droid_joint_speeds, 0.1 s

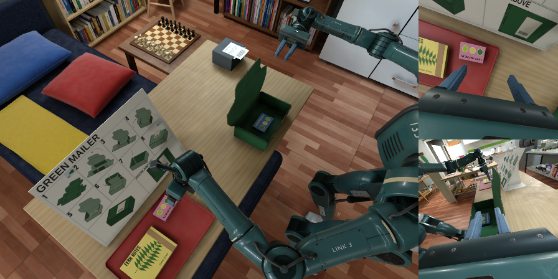R joints 61 45 -51 63 -42 83 -82, 555 -203 1027, -1 97 -25, 100 1 0, 29. L joints 65 53 -55 74 -113 89 20, 570 418 921, 20 4 -98, 10 -99 -2, 91. Torso joints 382. Base. Camera 322 618 1704, 30 -44 -85, -82 -57 0

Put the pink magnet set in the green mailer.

[0.00, 0.01, 0.00, 0.01, 0.00, 0.00, 0.00, 0.74, 0.13, -0.30, -0.04, -1.29, -0.02, -0.37, -0.93, 0.17, 0.000, 0.000, 0.000, 0.00]
